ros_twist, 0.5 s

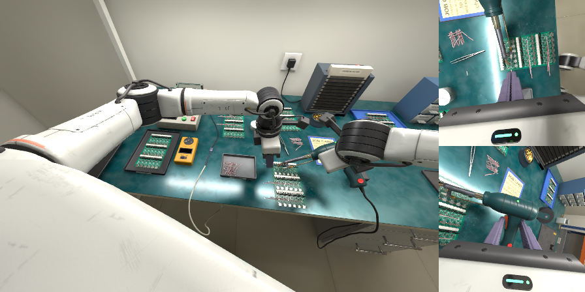R 559 -184 117, 56 -32 -76, 43 -67 60, 43. L 508 19 40, 8 -23 -97, -93 -36 0, 1. Base. Head 27 50. Camera 139 35 519, 57 29 -76, 45 -89 0

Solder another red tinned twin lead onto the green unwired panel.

right_twist: {linear: {x: 0.000, y: 0.000, z: 0.000}, angular: {x: 0.00, y: 0.00, z: 0.00}}
right_gripper: {position: 0.038}
left_twist: {linear: {x: 0.002, y: -0.006, z: -0.009}, angular: {x: 0.00, y: 0.01, z: 0.01}}
left_gripper: {position: 0.003}
cmd_vel: {linear: {x: 0.000, y: 0.000}, angular: {z: 0.000}}
head: {pan: 0.00, tilt: 0.00}
